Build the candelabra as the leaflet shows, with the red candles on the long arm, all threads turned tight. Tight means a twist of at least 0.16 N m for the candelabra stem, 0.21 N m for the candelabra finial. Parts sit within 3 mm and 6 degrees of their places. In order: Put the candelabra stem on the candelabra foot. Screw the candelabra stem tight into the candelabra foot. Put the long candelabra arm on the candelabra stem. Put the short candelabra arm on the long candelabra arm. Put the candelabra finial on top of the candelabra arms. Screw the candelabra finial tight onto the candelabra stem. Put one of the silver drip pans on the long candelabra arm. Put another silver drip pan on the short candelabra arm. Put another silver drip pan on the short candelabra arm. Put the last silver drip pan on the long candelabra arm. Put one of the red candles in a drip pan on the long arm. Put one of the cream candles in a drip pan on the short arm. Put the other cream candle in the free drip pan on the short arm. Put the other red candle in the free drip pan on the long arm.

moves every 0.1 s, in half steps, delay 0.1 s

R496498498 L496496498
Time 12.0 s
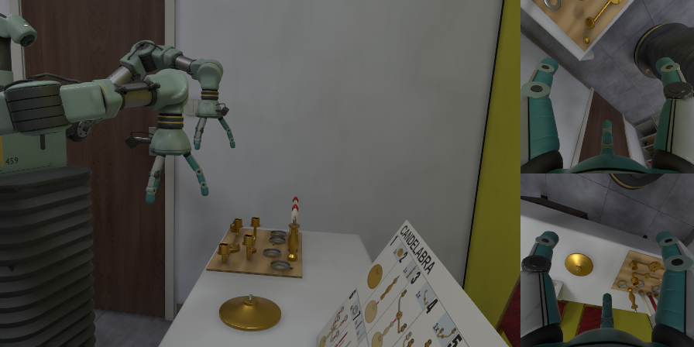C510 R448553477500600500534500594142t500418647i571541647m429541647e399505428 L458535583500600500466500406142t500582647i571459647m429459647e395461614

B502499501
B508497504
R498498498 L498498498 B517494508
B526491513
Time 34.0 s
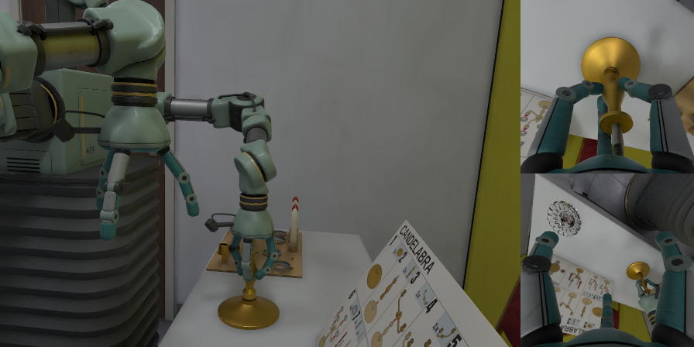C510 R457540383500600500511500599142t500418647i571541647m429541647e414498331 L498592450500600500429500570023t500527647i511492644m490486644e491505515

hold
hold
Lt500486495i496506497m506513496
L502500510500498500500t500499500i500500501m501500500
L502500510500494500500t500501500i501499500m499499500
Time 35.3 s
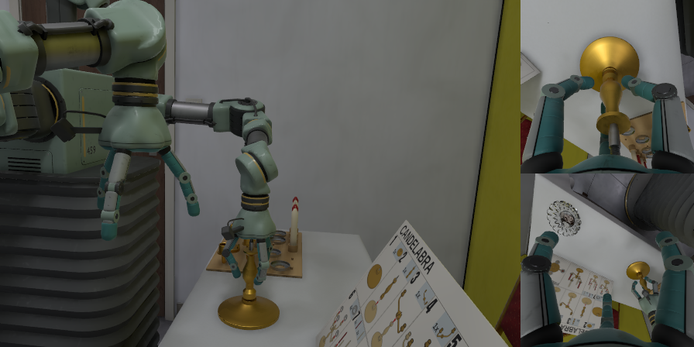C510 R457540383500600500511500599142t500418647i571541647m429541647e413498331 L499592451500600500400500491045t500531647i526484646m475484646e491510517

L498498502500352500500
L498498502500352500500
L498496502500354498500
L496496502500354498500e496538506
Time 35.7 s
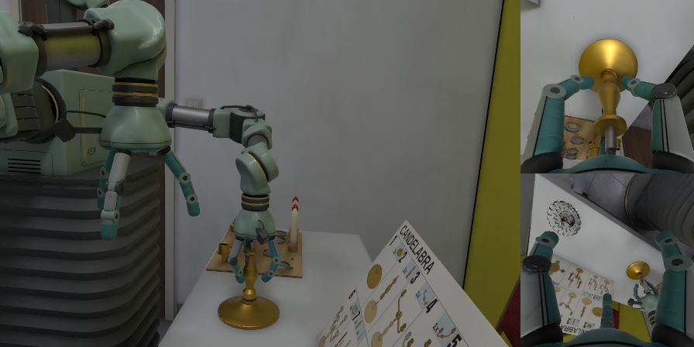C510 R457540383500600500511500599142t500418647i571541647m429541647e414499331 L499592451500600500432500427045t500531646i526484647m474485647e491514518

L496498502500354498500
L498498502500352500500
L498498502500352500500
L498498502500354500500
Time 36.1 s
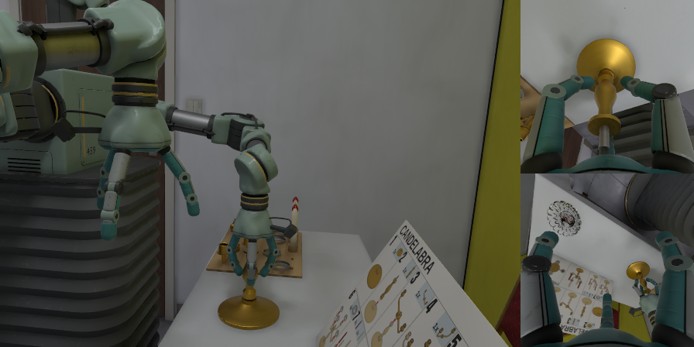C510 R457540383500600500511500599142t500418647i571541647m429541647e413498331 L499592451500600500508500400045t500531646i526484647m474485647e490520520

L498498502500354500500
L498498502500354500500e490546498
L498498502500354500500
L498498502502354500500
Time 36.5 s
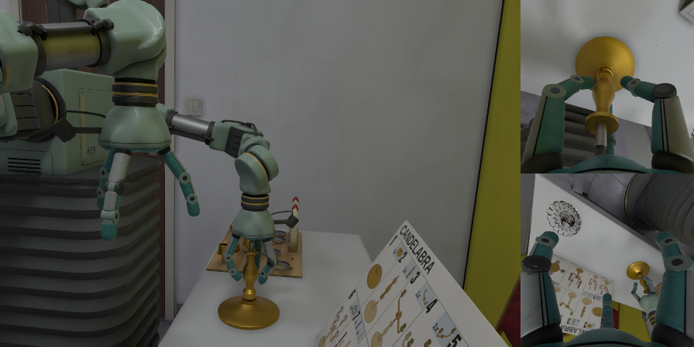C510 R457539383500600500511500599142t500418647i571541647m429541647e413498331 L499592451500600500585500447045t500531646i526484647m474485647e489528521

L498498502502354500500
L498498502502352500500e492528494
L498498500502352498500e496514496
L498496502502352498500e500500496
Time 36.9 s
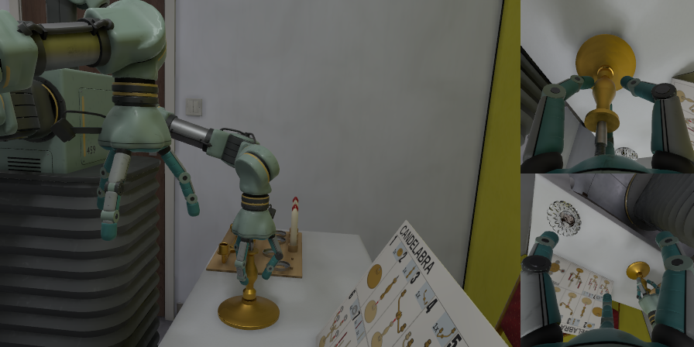C510 R457540383500600500511500599142t500418647i571541647m429541647e413498331 L499592451499600500596500527045t500531646i526485647m474485647e487533520

L498496502500354498500e502496496
L498496502500354500500e500498498
L498498502500354500500e500500498
L498498502500354500500
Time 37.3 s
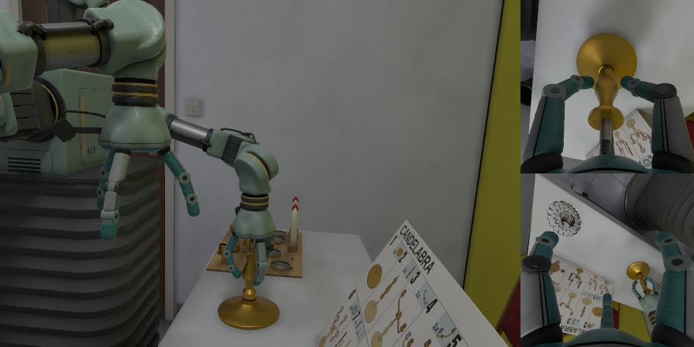C510 R457540383500600500511500599142t500418647i571541647m429541647e413498331 L499592451500600500545500589045t500531646i526485647m474485647e487533520

L498498502500356500500
L498498502500374500500
L498498502500398500500
L498498502500436500500
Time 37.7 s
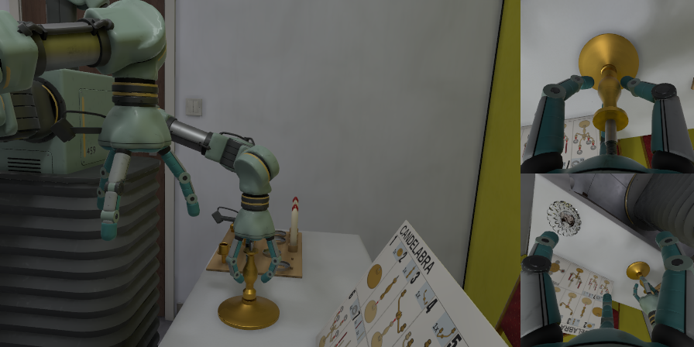C510 R457540383500600500511500599142t500418647i571541647m429541647e413498331 L499592451500600500480500598045t500531646i526485647m474485647e486536520

hold
L498496502500488500500
hold
hold
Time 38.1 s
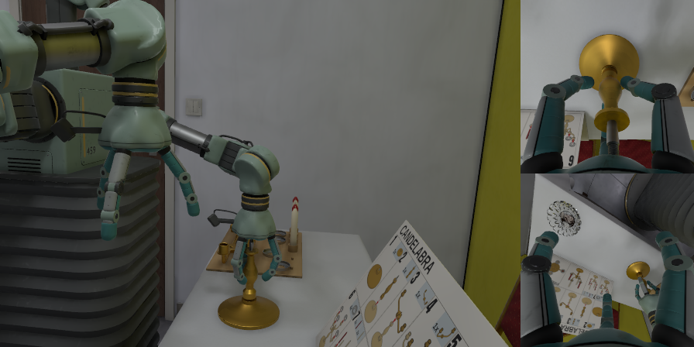C510 R457540383500600500511500599142t500418647i571541647m429541647e413498331 L499592451499600500460500592045t500531646i526485647m474485647e486538520

hold
hold
hold
Lt500499500i498501500m502501500
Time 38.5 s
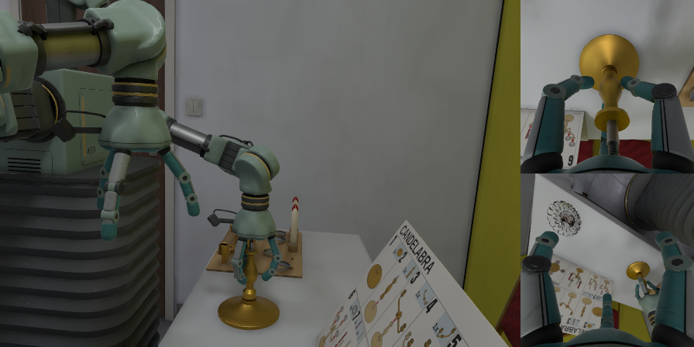C510 R457540383500600500511500599142t500418647i571541647m429541647e413498331 L499592451499600500460500592045t500531646i526485647m474485647e486538520

Lt500495500i495503500m505503500
hold
Lt500501500i495503500m505503500
Lt500501500i495503500m505503500
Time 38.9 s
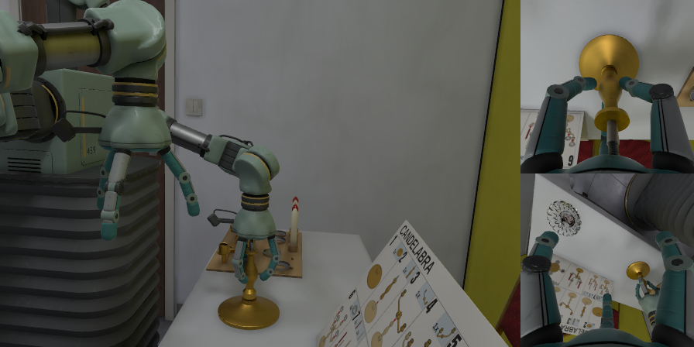C510 R457540383500600500511500599142t500418647i571541647m429541647e413498331 L499592451499600500460500592036t500529647i521487647m479487647e486538520

Li495503500m505503500
Li495503500m505503500
Li495503500m505503500
Li500501500m503502500
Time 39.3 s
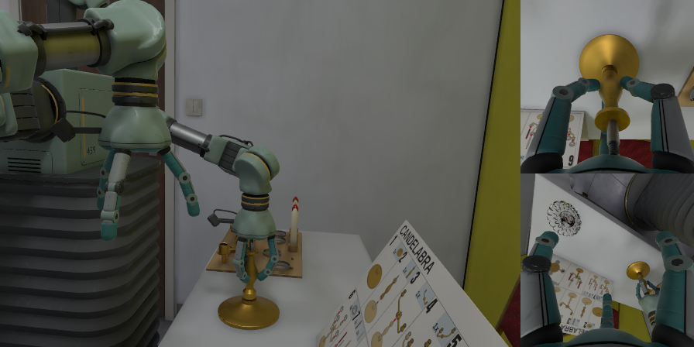C510 R457540383500600500511500599142t500418647i571541647m429541647e413498331 L499592451499600500460500592031t500530647i517490648m483490647e486538520

Lt500492497i491505495m508505495
Lt500484494i481511489m518510489
Lt500477490i473516481m526515482
L498498502500502498500
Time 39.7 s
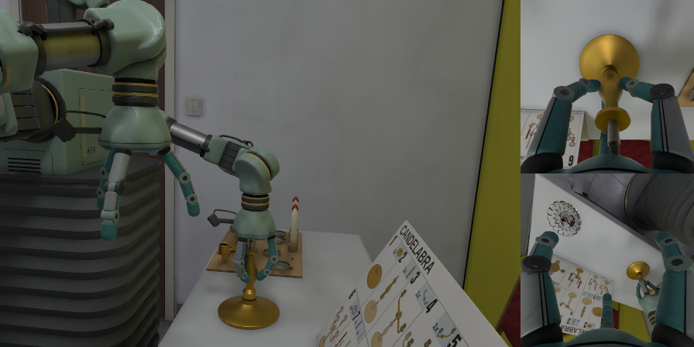C510 R457540383500600500511500599142t500418647i571541647m429541647e413498331 L499592451499600500460500592027t500528646i516490647m485491646e486538520

L498496502500520498500
L498496502500548500500i475516483
L498496502500584500500
L498496502500614500500
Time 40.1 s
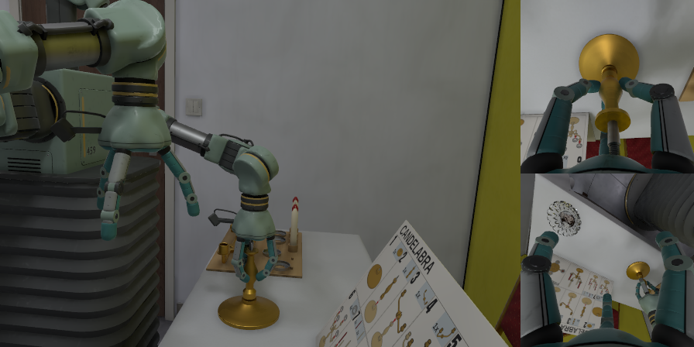C510 R457540383500600500511500599142t500418647i571541647m429541647e413498331 L499592451500600500480500598026t500528646i516490646m485491646e486536520

L498496504498634500500
L500496504498644500500
L502496504498646500500
L504496504500648500500
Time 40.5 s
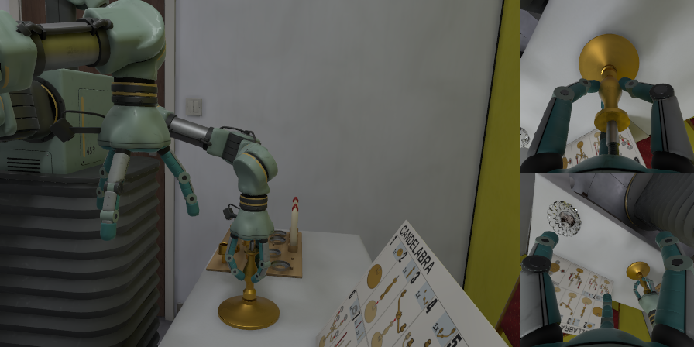C510 R457540383500600500511500599142t500418647i571541647m429541647e414498331 L498592451499600500554500584026t500527646i516490646m486490646e488530520

L506496504498648498500
L506496502498648500500
L506496502498648500500e506466494
L504496502498648498500
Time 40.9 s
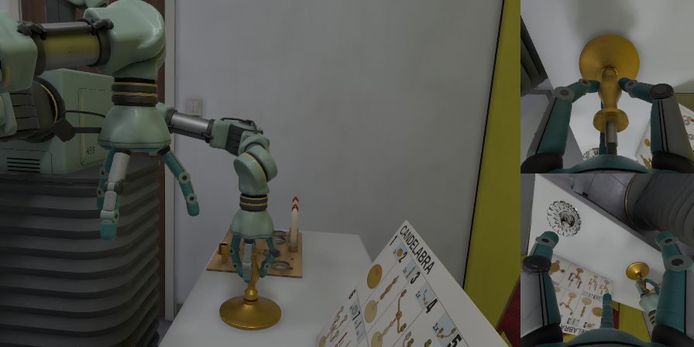C510 R457540383500600500511500599142t500418647i571541647m429541647e414498331 L498592451499600500596501527026t500527646i516489646m486490646e489524520

L504496500498648498500
L504496500498648498500i475518482m524517483
L504496498498648500500
L502496496498648500500
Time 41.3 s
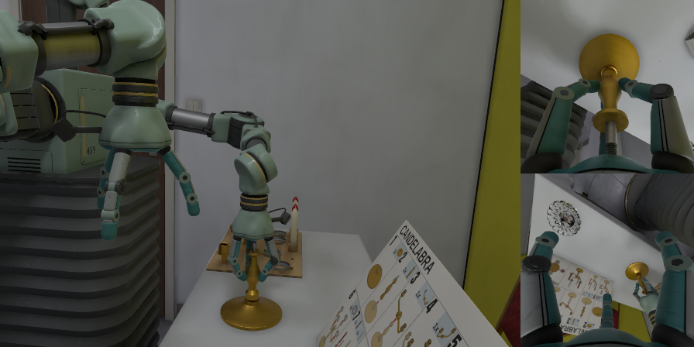C510 R457540383500600500511500599142t500418647i571541647m429541647e413498331 L499592452500600501579501438026t500527646i516489646m486490646e490517519

L502496496498648500500
L500496496498648500500
L498496496498648500500
L496496494498648500500
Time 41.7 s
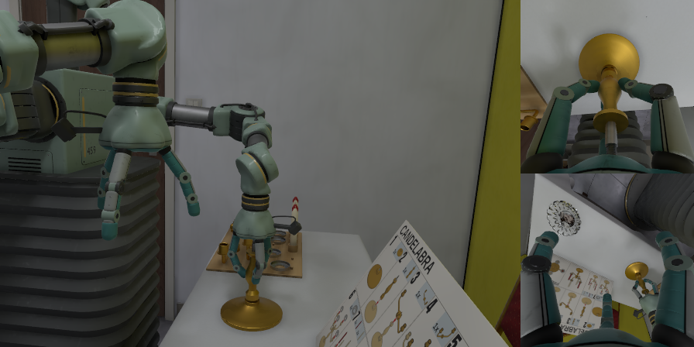C510 R457540383500600500511500599142t500418647i571541647m429541647e413498331 L499592452500600501508501400026t500526646i516489646m486490646e491511518

L496496494498648500500
L494496494498648500500
L492496494498648502500
L492496494498650502500
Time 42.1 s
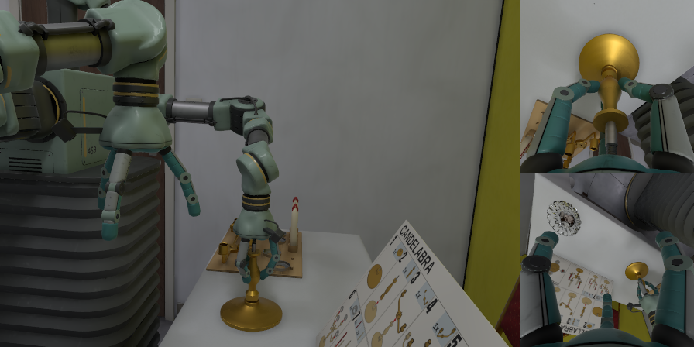C510 R457540383500600500511500599142t500418647i571541647m429541647e413498331 L500592452501600500432501426026t500526646i516489646m486490646e491506516

L490496494500650502500
L490496496500650502500t500481492i476519482m524517482
L490496498500648502500
L490496500498648502500
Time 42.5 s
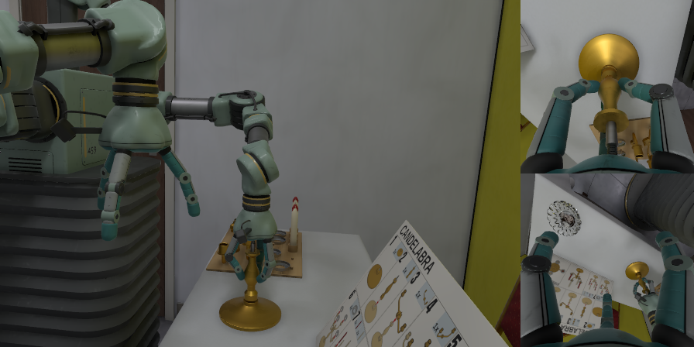C510 R457540383500600500511500599142t500418647i571541647m429541647e413498331 L500592451501600500400501501026t500527646i516489646m485490646e490503514

L490496500498634502500
L490496502500616502500
L490496502500582502500
L492496504
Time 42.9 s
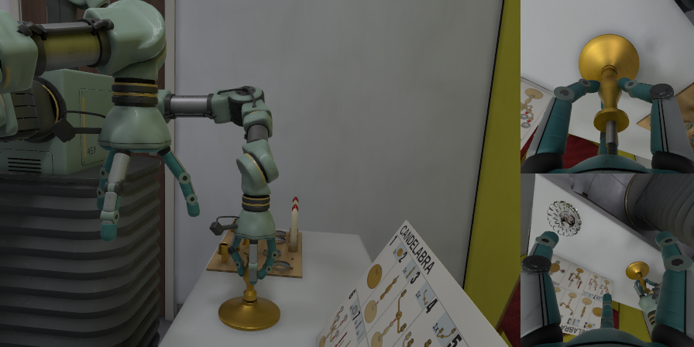C510 R457540383500600500511500599142t500418647i571541647m429541647e413498331 L500592450500600500420500560026t500527646i516489646m485490646e490501513

L492496504500520500500
hold
hold
L494496506502498500500t500482493i477517484m522516484
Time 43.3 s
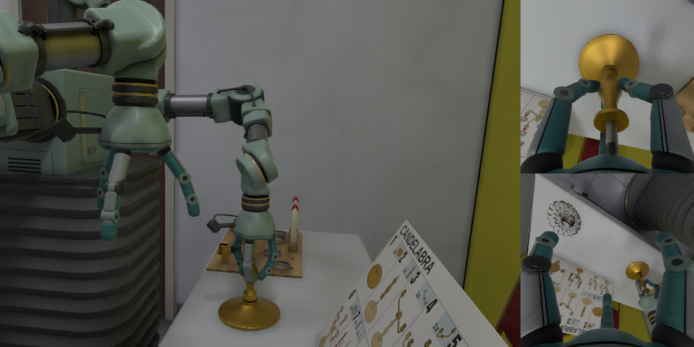C510 R457540383500600500511500599142t500418647i571541647m429541647e413498331 L499592450500600499429501570026t500527646i516489646m485490646e490500513

Lt500492497i489509494m511508494
L494496506502492502500t500501500i500500501m500500501
L494496506500486502500t500502500i501499500m499499500
L494498504500464502500t500503500i502499499m498499499
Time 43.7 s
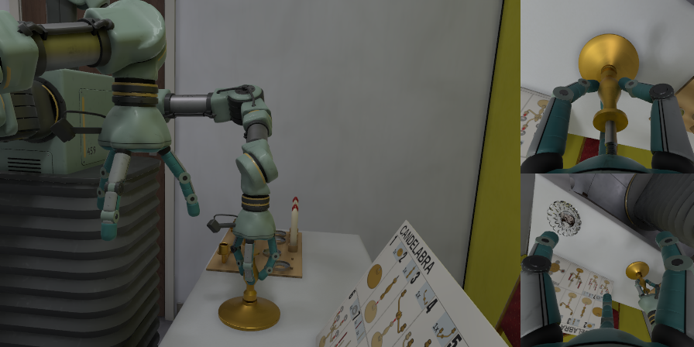C510 R457540383500600500511500599142t500418647i571541647m429541647e413498331 L499592450500600500427500568031t500528646i518487648m484488647e490500513

L494498504500440500500t500504500i502499499m497500499e502520502
L496498502500406500500t500504500i508497499m490497499
L496498502500380500500t500501500i509497499m489497499
L498498502500364500500t500498501i506498500m492497500
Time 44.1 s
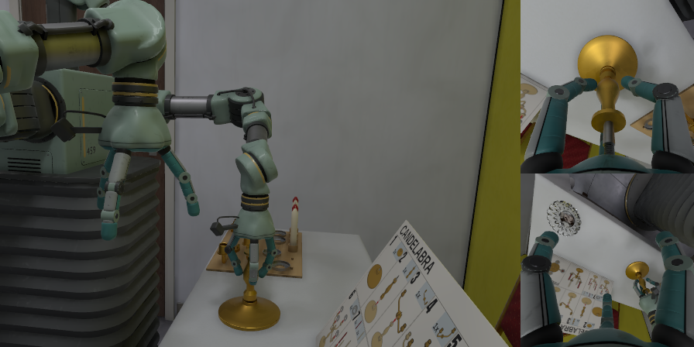C510 R457540383500600500511500599142t500418647i571541647m429541647e414498331 L499592451500600500405500530043t500532646i524485646m476486646e490503514

L498498502500356500500i502500500m497499500
L498498502500354500500t500499500
L498498502500354500500
L498496502500354500500
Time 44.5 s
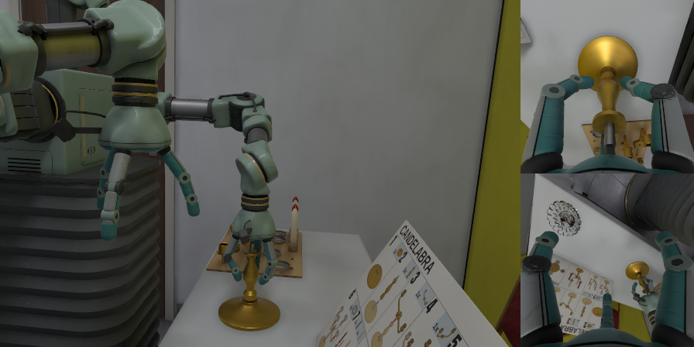C510 R457540383500600500511500599142t500418647i571541647m429541647e413498331 L499592451500600500413500451045t500530646i526485646m473484646e491506516

L498498502502354500500
L496498502502352500500
L498498502502352498500
L498496502500352498500
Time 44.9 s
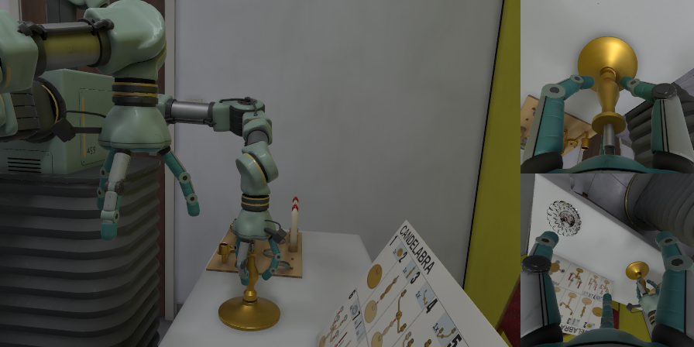C510 R457540383500600500511500599142t500418647i571541647m429541647e413498331 L499592451500600500477500403045t500530646i526485646m473484646e491509517

L498498502500354498500e498538510
L498496502500354500500
L498498502500354500500
L498498502500352500500
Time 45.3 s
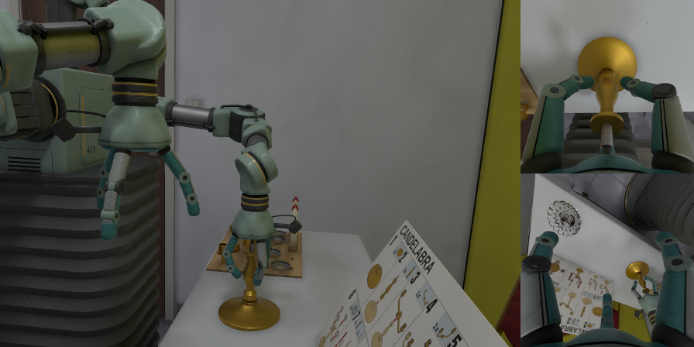C510 R457539383500600500511500599142t500418647i571541647m429541647e413498331 L499592451500600500556500417045t500530646i526485646m473484646e491515519

L498498502500352500500
L496498502502354500500
L498498502502354500500
L498498502502354500500
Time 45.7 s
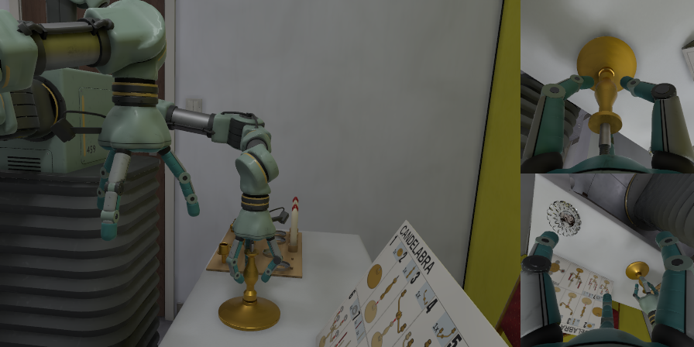C510 R457540383500600500511500599142t500418647i571541647m429541647e413498331 L499592451499600500599501485045t500530646i526485646m473484646e490520520

L498498502500352498500
L498498502500352498500
L498498502500354498500
L498498502500354500500
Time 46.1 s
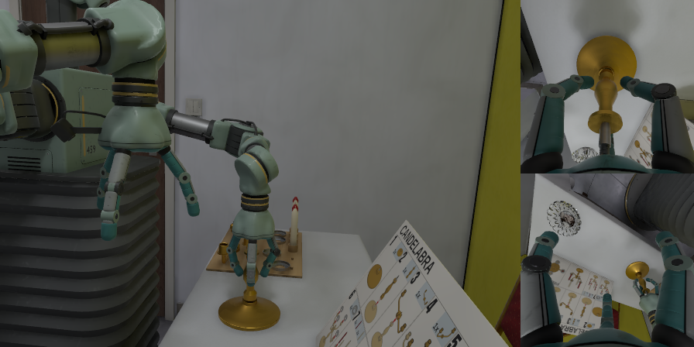C510 R457540383500600500511500599142t500418647i571541647m429541647e413498331 L499592451500600500577500563045t500530646i526485646m473484646e489526520

L496498502500354500500
L498498502500354500500
L498496502500356500500e486550495
L498498502500374500500
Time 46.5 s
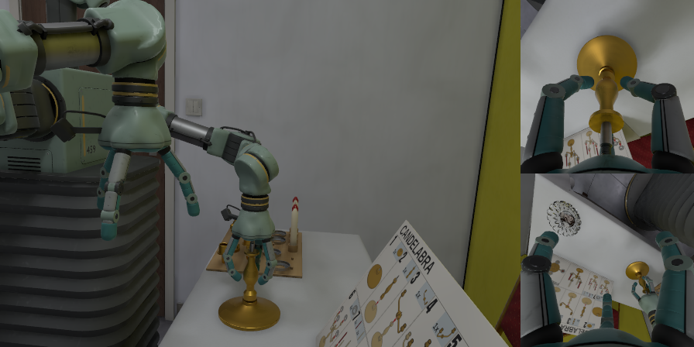C510 R457540383500600500511500599142t500418647i571541647m429541647e413498331 L499592451500600500506500600045t500530646i526485646m473484646e487533520

L498498502500398500500
L498498502502436500500
hold
hold
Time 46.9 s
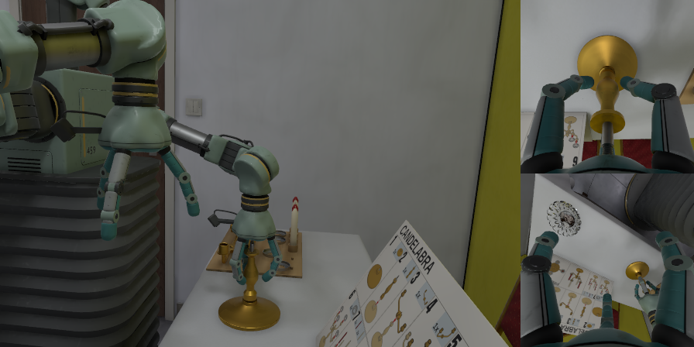C510 R457540383500600500511500599142t500418647i571541647m429541647e413498331 L499592451500600500461500592045t500530646i526485646m473484646e486538520

hold
hold
hold
hold
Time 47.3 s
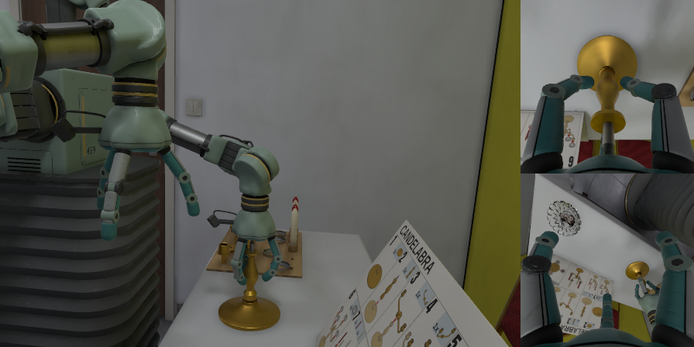C510 R457540383500600500511500599142t500418647i571541647m429541647e413498331 L499592451500600500460499592045t500530646i526485646m473484646e486538520

L498496502
Lt500496500i496502500m503502500
hold
Lt500496500i496502500m503502500
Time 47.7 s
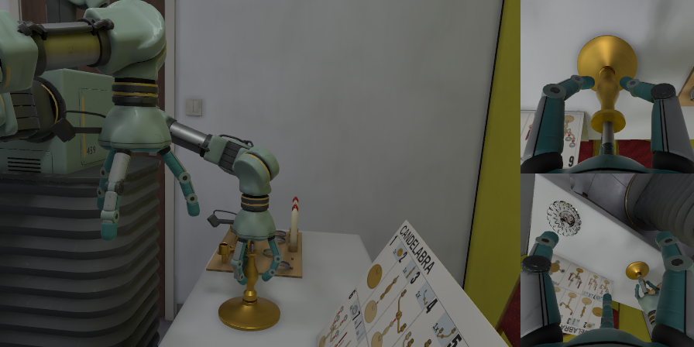C510 R457540383500600500511500599142t500418647i571541647m429541647e413498331 L499592451500600500460499592040t500527646i524486646m475486646e486538520

Lt500496500i496502500m503502500
Lt500496500i496502500m503502500
Lt500496500i496503500m503502500
Lt500501500i500501500m503502500
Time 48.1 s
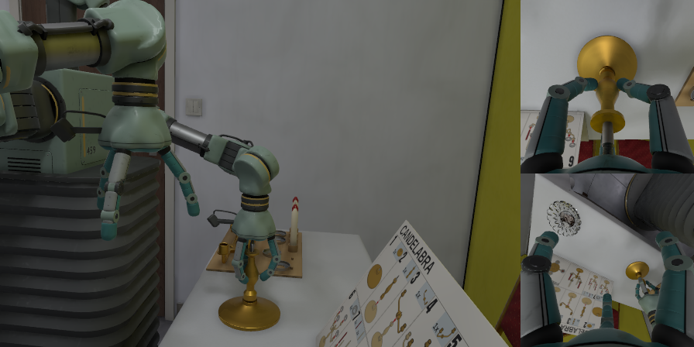C510 R457540383500600500511500599142t500418647i571541647m429541647e413498331 L499592451500600500460499592033t500524647i521488647m478488646e486538520

Li501500500m504502501
hold
Lm504502500
Lt500494498i492505497m507504497
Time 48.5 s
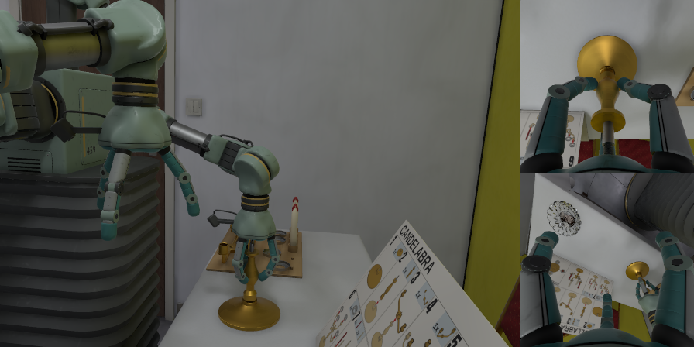C510 R457540383500600500511500599142t500418647i571541647m429541647e413498331 L499592451500600500460499592033t500526647i522488647m481489647e486538520

Lt500488496i484509493m514508493
L496498502498510500500i486508493
L498498502498536500500t500488495i484509492m516509491
L498498502498568500500t500486494i482511490m518510489
